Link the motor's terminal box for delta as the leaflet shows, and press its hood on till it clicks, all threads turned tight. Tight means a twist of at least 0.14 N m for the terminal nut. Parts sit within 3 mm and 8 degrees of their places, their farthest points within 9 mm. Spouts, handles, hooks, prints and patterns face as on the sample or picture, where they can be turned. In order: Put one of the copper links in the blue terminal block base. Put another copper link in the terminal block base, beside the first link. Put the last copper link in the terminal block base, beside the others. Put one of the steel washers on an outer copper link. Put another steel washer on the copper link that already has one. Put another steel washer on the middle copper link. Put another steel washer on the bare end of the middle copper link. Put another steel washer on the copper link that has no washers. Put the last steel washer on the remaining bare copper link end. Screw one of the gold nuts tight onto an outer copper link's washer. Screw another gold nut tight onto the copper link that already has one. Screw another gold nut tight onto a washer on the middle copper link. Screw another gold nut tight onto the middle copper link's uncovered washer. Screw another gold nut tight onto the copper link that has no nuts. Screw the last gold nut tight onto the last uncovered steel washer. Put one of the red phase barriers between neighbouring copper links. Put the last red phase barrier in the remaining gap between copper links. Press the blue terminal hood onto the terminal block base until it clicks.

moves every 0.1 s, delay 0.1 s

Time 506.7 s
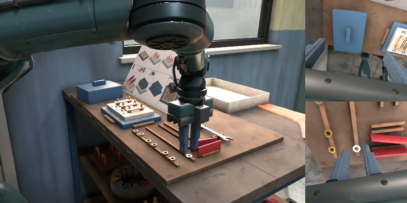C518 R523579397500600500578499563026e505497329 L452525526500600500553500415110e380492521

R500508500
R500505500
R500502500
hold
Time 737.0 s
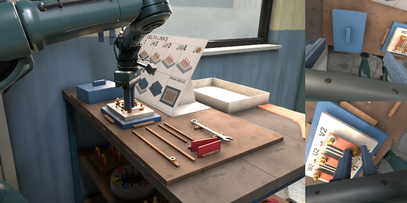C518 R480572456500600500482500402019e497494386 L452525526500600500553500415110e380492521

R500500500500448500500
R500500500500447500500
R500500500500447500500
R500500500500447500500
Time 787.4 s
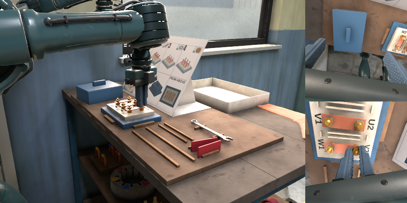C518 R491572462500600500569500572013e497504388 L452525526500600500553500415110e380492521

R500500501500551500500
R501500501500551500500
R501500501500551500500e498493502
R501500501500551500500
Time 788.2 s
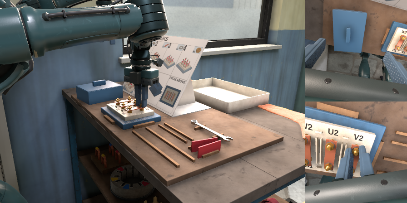C518 R490572462500600500580500439013e497500389 L452525526500600500553500415110e380492521

R502500501501522500500
R502500501501522500500
R502500501501522500500
R502500501501522500500
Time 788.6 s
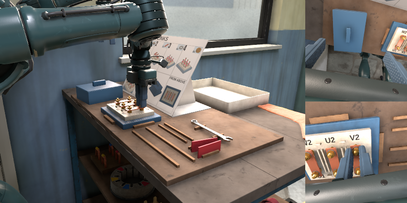C518 R490572462500600499557500418013e496500390 L452525526500600500553500415110e380492521

R502500501501521500500
R500500500500497500500
R500500500500489500500
hold
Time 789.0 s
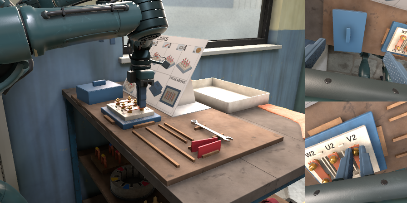C518 R490572462500600499548500412013e496500390 L452525526500600500553500415110e380492521

hold
hold
R500500500500499500510
R500500500500499500507
hold
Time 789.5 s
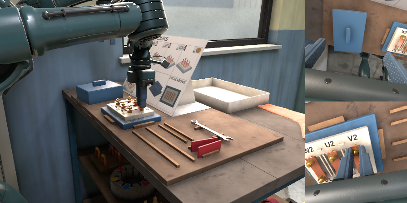C518 R490572462500600499550500413018e496500390 L452525526500600500553500415110e380492521

hold
hold
R500495500
R501490499500500500493
R504485495500501500500
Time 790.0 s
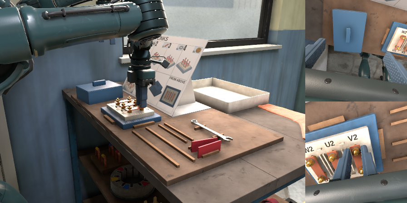C518 R490570462500600499550500413015e496499389 L452525526500600500553500415110e380492521

R509484489500502500500
R518488478500502500500
R525494469500502500500
R531499462500503500500
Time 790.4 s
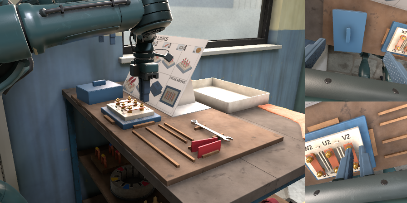C518 R496565456500600499548499412012e500495381 L452525526500600500553500415110e380492521

R533502458500503500500
R534503457500503500500
R534503458500503500500
R534503457500503500500
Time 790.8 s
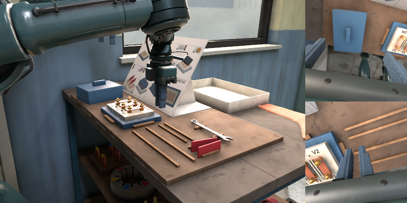C518 R510566439500600500544500410012e506496363 L452525526500600500553500415110e380492521

R534503457500503500500
R534503457500503500500e502499465
R533504460499503500500
R530504464500503500500
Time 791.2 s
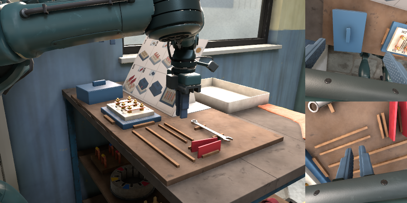C518 R524567421500600500540500408012e507496348 L452525526500600500553500415110e380492521

R525505468500503500500
R519508476
R513511484
R506511493500501500500
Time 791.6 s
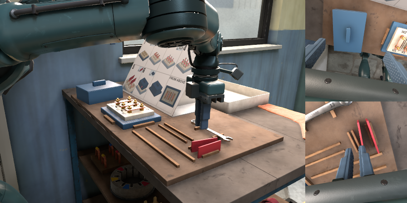C518 R534570409500600500537501407012e507498341 L452525526500600500553500415110e380492521

R502508498
R500505500
hold
hold
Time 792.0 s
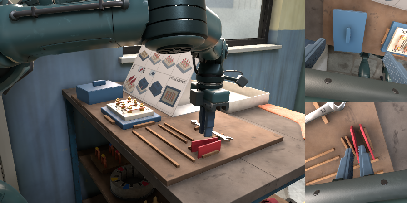C518 R535573408500600501536501407012e507500340 L452525526500600500553500415110e380492521

hold
R499504501
R499509501
R500513500499501499500
R500513500
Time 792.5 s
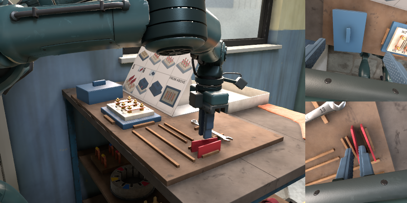C518 R535575408500600500536500407012e508501341 L452525526500600500553500415110e380492521

R500511500500500500500
R500507500
R500503500
hold
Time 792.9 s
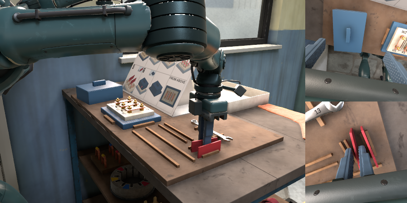C518 R535579408500600500536500407012e508502342 L452525526500600500553500415110e380492521

hold
R500500500500500500488
hold
hold
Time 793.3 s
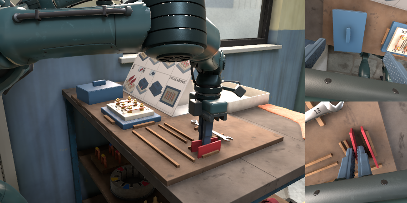C518 R535579408500600500536500407003e508502342 L452525526500600500553500415110e380492521

hold
R500498500
R500494500
R500486500
R500476500500499500500
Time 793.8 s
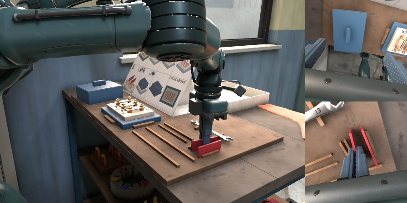C518 R535578408500600500536500407003e508502341 L452525526500600500553500415110e380492521

R498468503500498500500
R494463508500498500500
R486466517500498500500
R476477527499497500500e499485519
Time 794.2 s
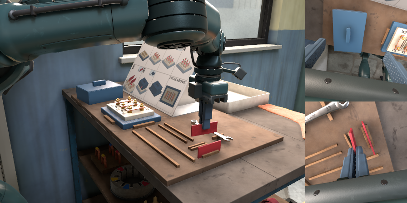C518 R534564410501600500538500407003e507495341 L452525526500600500553500415110e380492521

R469487536499497500500e500489528
R466494540500497501500e499491531
R465499540501497501500e499497532
R465501540501497500500e497497534
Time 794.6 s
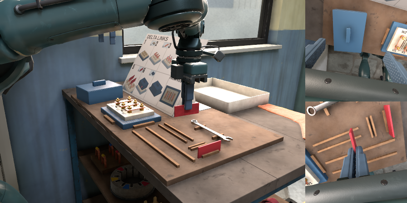C518 R520559425500600500542500409003e506492354 L452525526500600500553500415110e380492521

R465501540500497500500e495497536
R466500540500497500500e494500536
R465500540500497500500e492502538
R465500540500497500500e489501538
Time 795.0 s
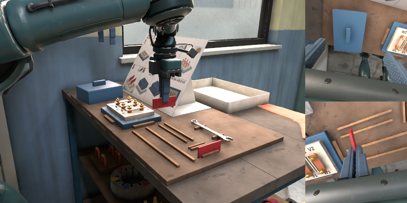C518 R507559440500600500546500411003e505491366 L452525526500600500553500415110e380492521

R465500540500497500500e486501540
R466499540501497500500e484501539
R465500540501497500500e481502540
R466501539501497500500
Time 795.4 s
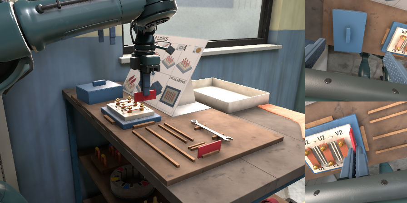C518 R490559458500600500550500413002e496492387 L452525526500600500553500415110e380492521

R469503535500497500500
R474506530500497500500
R481512522
R490517512501499500500
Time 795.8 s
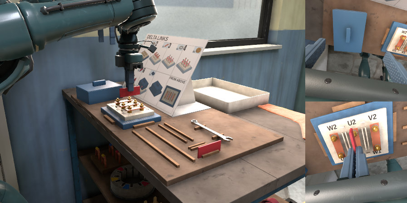C518 R478561471500600499553499415002e489494398 L452525526500600500553500415110e380492521

R496518504
R500513501
R500508500
hold
